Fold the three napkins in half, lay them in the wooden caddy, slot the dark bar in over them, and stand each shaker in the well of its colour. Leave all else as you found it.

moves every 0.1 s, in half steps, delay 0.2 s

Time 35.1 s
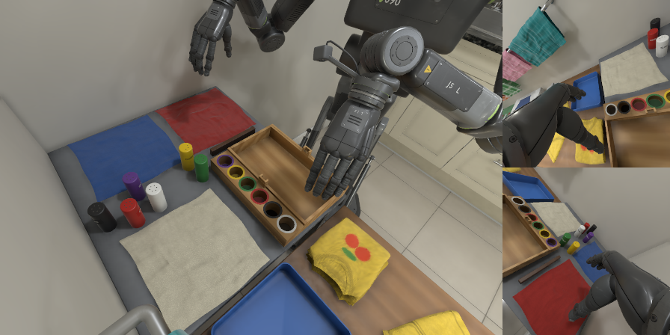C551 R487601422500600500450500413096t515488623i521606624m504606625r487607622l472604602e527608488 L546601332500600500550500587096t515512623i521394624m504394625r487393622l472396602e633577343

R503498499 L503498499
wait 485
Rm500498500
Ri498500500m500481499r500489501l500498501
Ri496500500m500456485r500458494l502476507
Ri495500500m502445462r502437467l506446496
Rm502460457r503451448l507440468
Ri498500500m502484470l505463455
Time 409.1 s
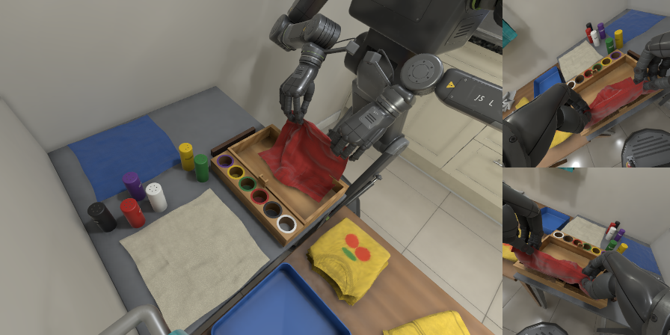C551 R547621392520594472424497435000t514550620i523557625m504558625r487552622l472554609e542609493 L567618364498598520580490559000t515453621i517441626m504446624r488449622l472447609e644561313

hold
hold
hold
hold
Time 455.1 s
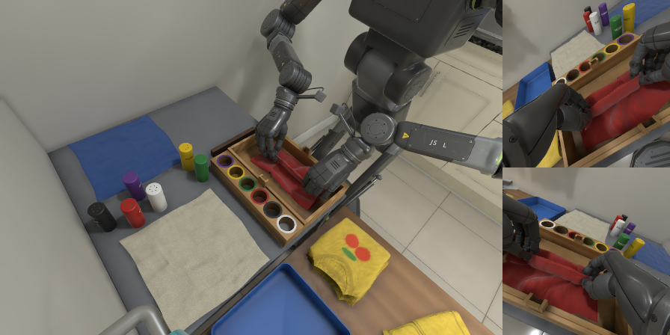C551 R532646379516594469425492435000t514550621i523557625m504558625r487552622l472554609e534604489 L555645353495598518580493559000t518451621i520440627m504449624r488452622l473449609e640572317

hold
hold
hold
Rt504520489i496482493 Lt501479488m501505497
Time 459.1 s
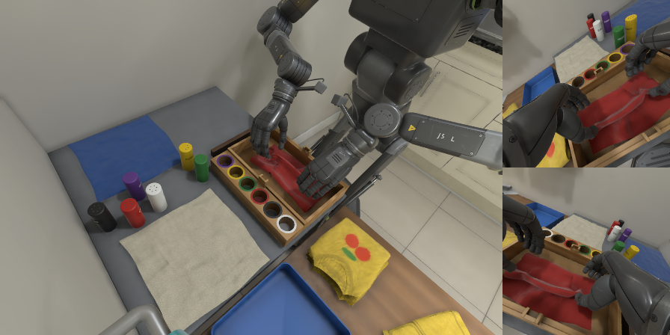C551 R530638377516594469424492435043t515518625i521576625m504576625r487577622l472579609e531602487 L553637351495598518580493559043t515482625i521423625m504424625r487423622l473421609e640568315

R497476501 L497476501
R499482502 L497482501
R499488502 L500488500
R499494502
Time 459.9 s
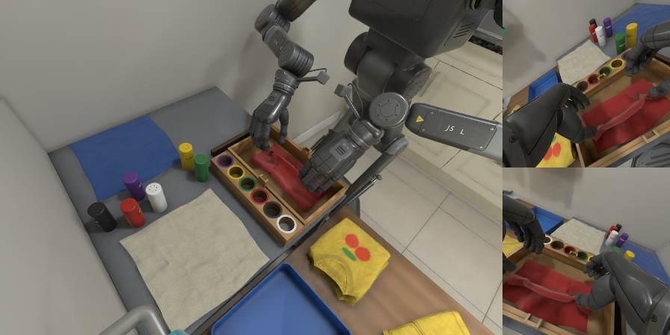C551 R529632377516594469424492435043t515518625i521576625m504576625r487577622l472579609e528600486 L552630351495598518580493559043t515482625i521423625m504424625r487423622l473421609e640565314

hold
hold
hold
hold
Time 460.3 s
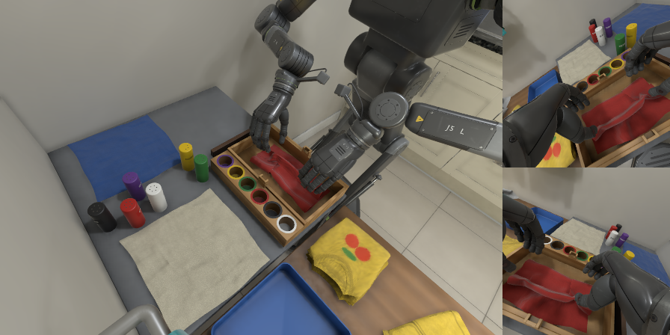C551 R529632377516594469424492435043t515518625i521576625m504576625r487577622l472579609e528600486 L552630351495598518580493559043t515482625i521423625m504424625r487423622l473421609e640565314

hold
hold
hold
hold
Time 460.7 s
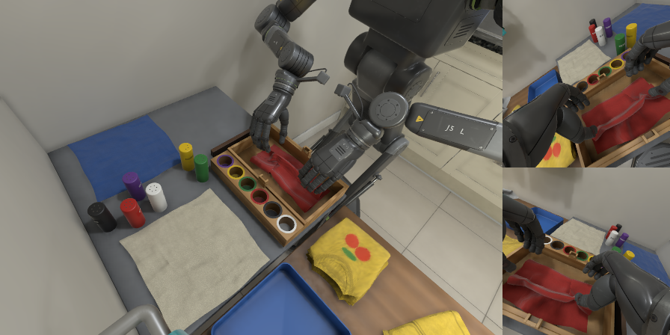C551 R529632377516594469424492435043t515518625i521576625m504576625r487577622l472579609e528600486 L552630351495598518580493559043t515482625i521423625m504424625r487423622l473421609e640566314

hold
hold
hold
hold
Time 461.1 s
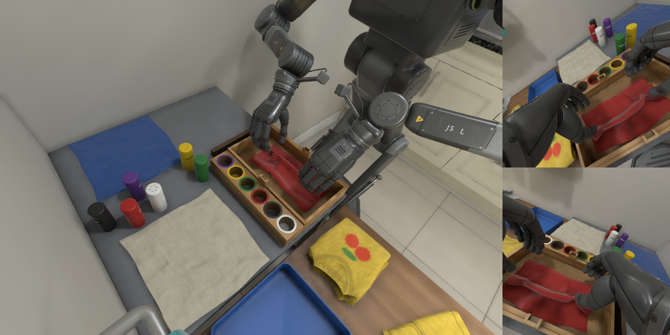C551 R529632377517594469424492435043t515518625i521576625m504576625r487577622l472579609e528600486 L552630351495598518580493559043t515482625i521423625m504424625r487423622l473421609e640566314

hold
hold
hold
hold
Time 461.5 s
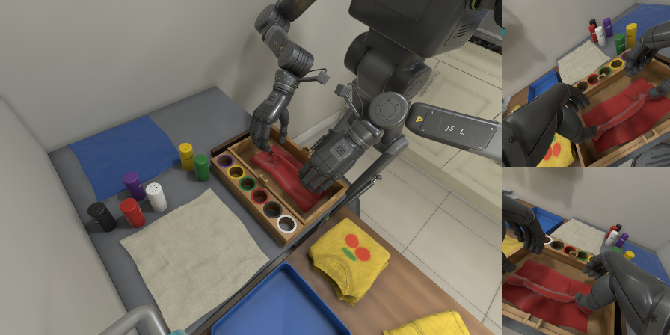C551 R529632377516594469424492435043t515518625i521576625m504576625r487577622l472579609e528600486 L552630351495598518580493559043t515482625i521423625m504424625r487423622l473421609e640566314

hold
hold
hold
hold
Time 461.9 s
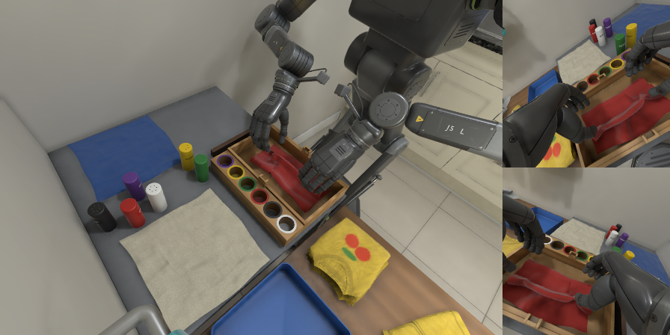C551 R529632377516594469424492435043t515518625i521576625m504576625r487577622l472579609e528600486 L552630351495598518580493559043t515482625i521423625m504424625r487423622l473421609e640566314

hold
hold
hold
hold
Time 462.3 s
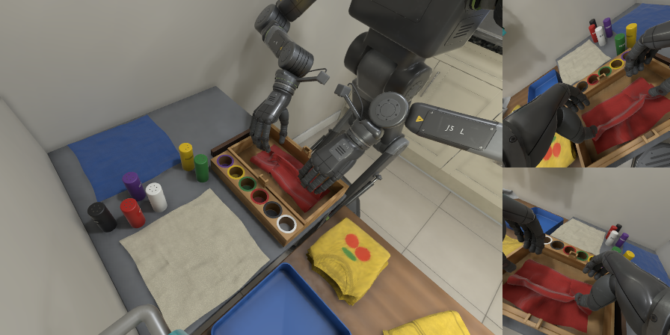C551 R529632377516594469424492435043t515518625i521576625m504576625r487577622l472579609e528600486 L552630351495598518580493559043t515482625i521423625m504424625r487423622l473421609e640566314

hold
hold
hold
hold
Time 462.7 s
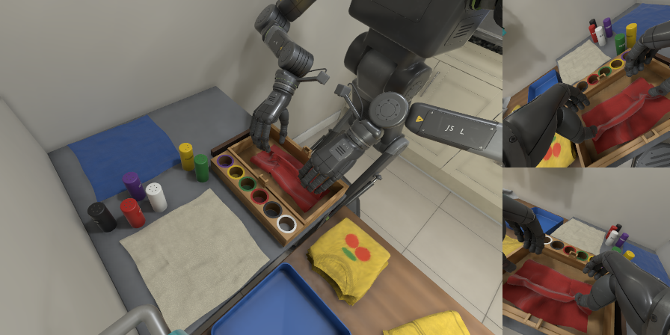C551 R529632377516594469424492435043t515518625i521576625m504576625r487577622l472579609e528600486 L552630351495598518580493559043t515482625i521423625m504424625r487423622l473421609e640566314

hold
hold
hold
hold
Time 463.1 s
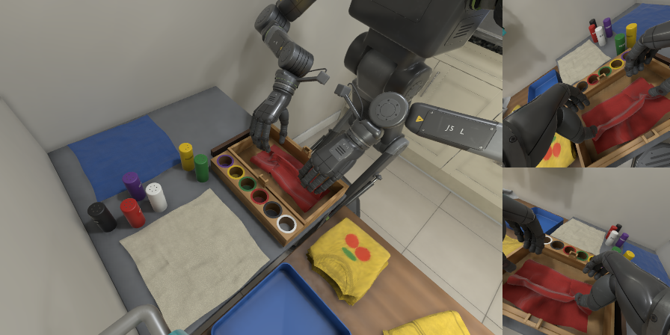C551 R529632377516594469424492435043t515518625i521576625m504576625r487577622l472579609e528600486 L552630351495598518580493559043t515482625i521423625m504424625r487423622l473421609e640566314

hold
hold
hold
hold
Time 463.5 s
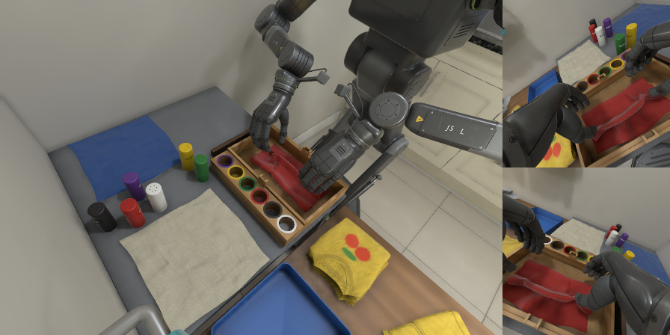C551 R529632377516594469424492435043t515518625i521576625m504576625r487577622l472579609e528600486 L552630351495598518580493559043t515482625i521423625m504424625r487423622l473421609e640566314

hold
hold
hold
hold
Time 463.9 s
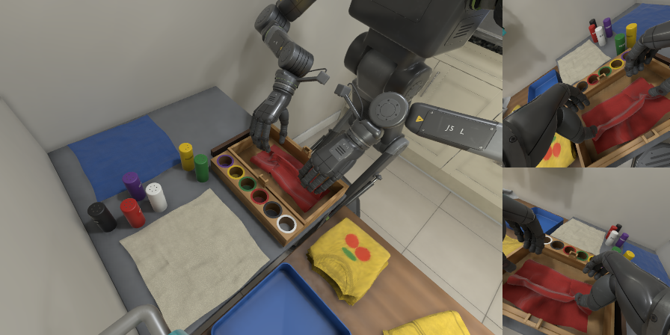C551 R529632377516594469424492435043t515518625i521576625m504576625r487577622l472579609e528600486 L552630351495598518580493559043t515482625i521423625m504424625r487423622l473421609e640566314

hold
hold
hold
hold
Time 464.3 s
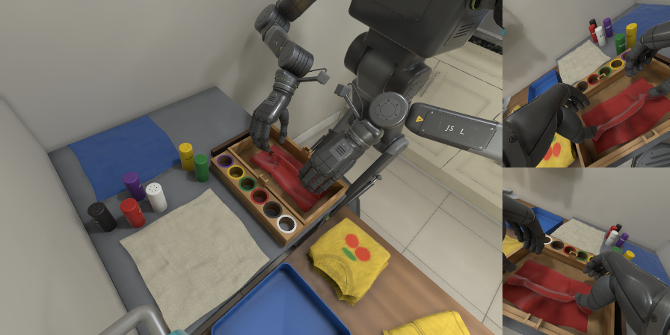C551 R529632377516594469424492435043t515518625i521576625m504576625r487577622l472579609e528600486 L552630351495598518580493559043t515482625i521423625m504424625r487423622l473421609e640566314

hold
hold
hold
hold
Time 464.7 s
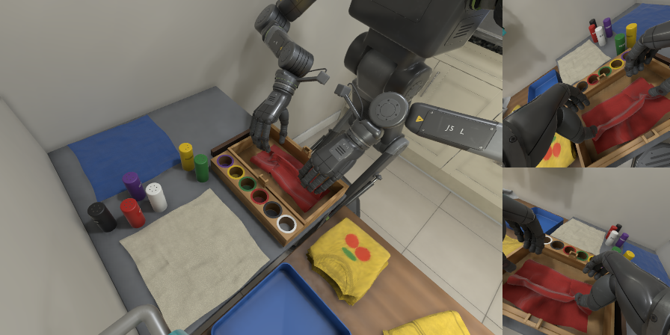C551 R529632377516594469424492435043t515518625i521576625m504576625r487577622l472579609e528600486 L552630351495598518580493559043t515482625i521423625m504424625r487423622l473421609e640566314

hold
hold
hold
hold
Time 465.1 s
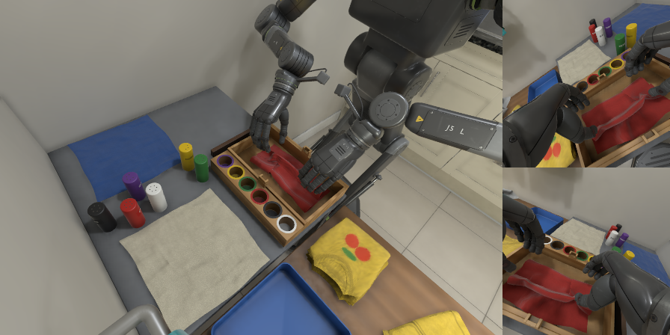C551 R529632377516594469424492435043t515518625i521576625m504576625r487577622l472579609e528600486 L552630351495598518580493559043t515482625i521423625m504424625r487423622l473421609e640566314

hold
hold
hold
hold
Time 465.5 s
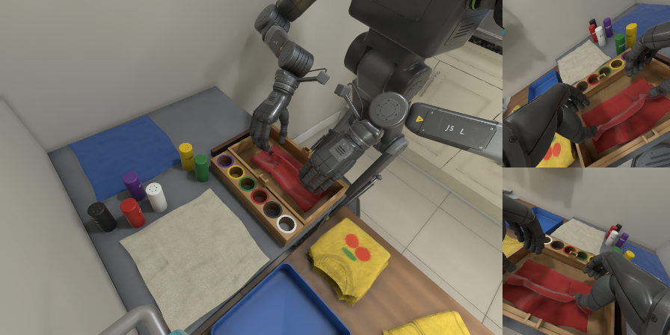C551 R529632377516594469424492435043t515518625i521576625m504576625r487577622l472579609e528600486 L552630351495598518580493559043t515482625i521423625m504424625r487423622l473421609e640566314

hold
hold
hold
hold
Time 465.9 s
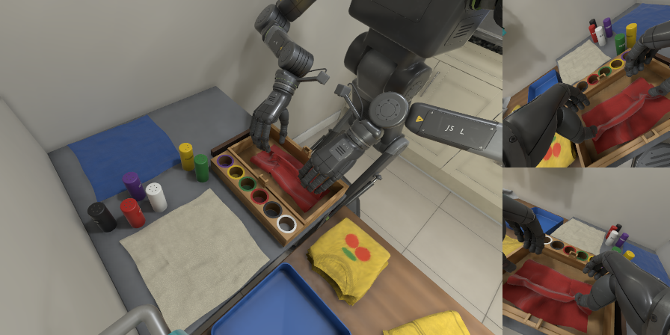C551 R529632377516594469424492435043t515518625i521576625m504576625r487577622l472579609e528600486 L552630351495598518580493559043t515482625i521423625m504424625r487423622l473421609e640566314

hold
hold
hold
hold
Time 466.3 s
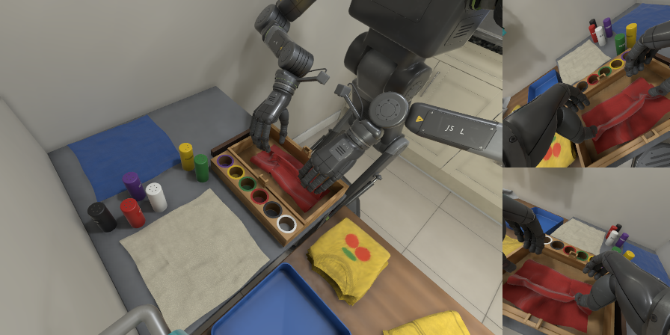C551 R529632377516594469424492435043t515518625i521576625m504576625r487577622l472579609e528600486 L552630351495598518580493559043t515482625i521423625m504424625r487423622l473421609e640566314

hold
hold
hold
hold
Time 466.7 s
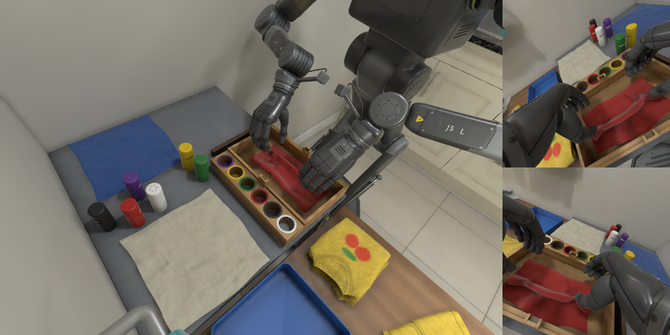C551 R529632377516594469424492435043t515518625i521576625m504576625r487577622l472579609e528600486 L552630351495598518580493559043t515482625i521423625m504424625r487423622l473421609e640566314

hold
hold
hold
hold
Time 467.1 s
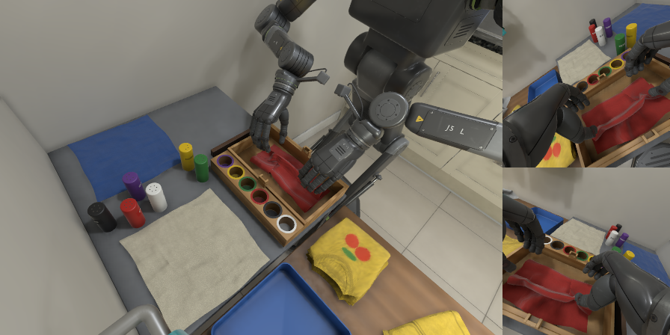C551 R529632377516594469424492435043t515518625i521576625m504576625r487577622l472579609e528600486 L552630351495598518580493559043t515482625i521423625m504424625r487423622l473421609e640566314

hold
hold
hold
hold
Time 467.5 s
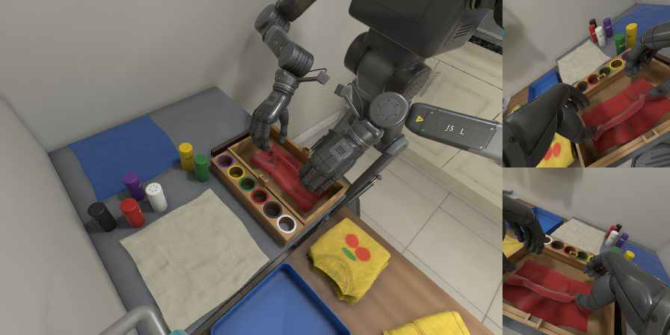C551 R529632377516594469424492435043t515518625i521576625m504576625r487577622l472579609e528600486 L552630351495598518580493559043t515482625i521423625m504424625r487423622l473421609e640566314

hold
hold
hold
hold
